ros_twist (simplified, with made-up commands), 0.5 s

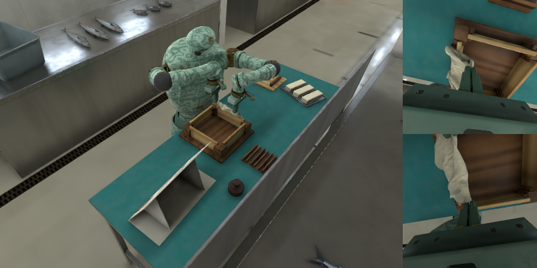R 364 8 172, 8 9 -99, 41 -91 -5, 2. L 487 65 172, -9 2 -100, 41 -91 -6, 2. Base. Camera 1463 -587 1162, -64 29 -71, 42 91 0

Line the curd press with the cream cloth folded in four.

right_twist: {linear: {x: 0.046, y: -0.096, z: -0.078}, angular: {x: 0.04, y: 0.02, z: 0.00}}
right_gripper: {position: 0.000}
left_twist: {linear: {x: 0.046, y: -0.097, z: -0.077}, angular: {x: 0.05, y: 0.02, z: 0.00}}
left_gripper: {position: 0.000}
cmd_vel: {linear: {x: 0.000, y: 0.000}, angular: {z: 0.000}}
